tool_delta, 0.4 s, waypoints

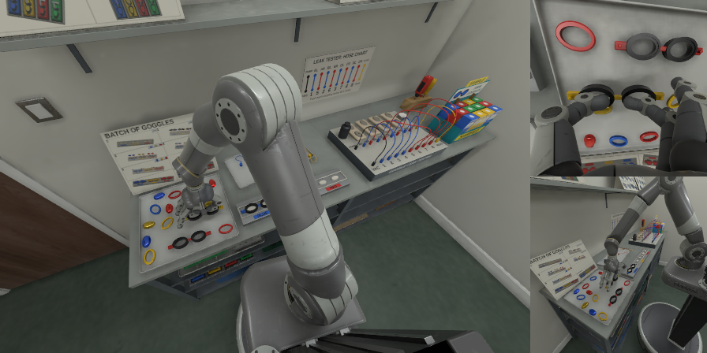R -262 717 383, -11 99 -5, -91 -12 -39, 21, tips 0 -27 159, 30 95 176, 0 18 160, -30 95 176. Base. Camera 1592, 0 78 62, 100 0 0

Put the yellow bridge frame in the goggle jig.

R509433476500500500485t500505498i500499500m500492496r500499500 B500500500
